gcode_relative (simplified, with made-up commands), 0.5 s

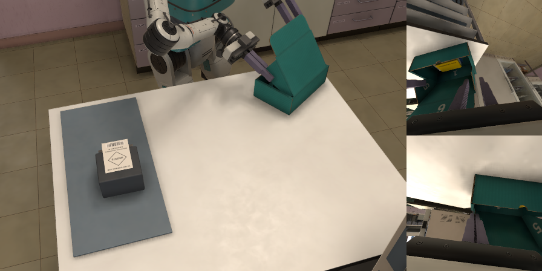R 494 -154 107, 93 0 -38, 1 100 1, 2. L 454 61 173, 74 -1 -68, 7 99 7, 32. Base. Camera 1091 -1145 1030, -46 51 -73, 74 67 0

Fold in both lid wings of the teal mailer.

T1 G91 G1 X0.0 Y-0.7 Z0.0 A-0.5 B0.0 C0.5 S0.0
T2 G91 G1 X24.5 Y20.7 Z55.2 A14.5 B23.8 C-26.6 S35.8
